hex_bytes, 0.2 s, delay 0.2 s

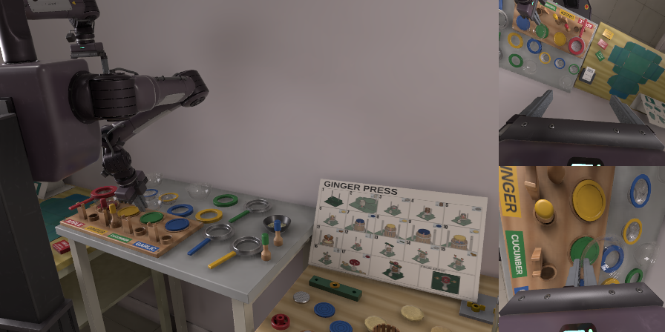R -400 556 1224, 14 92 36, 35 -38 86, 6. L -600 140 1514, 0 100 0, -97 0 25, 110. Base. Camera 636, -2 33 94, 100 7 0

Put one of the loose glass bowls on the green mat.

800800800800800800FFF800800800800800800000800800800
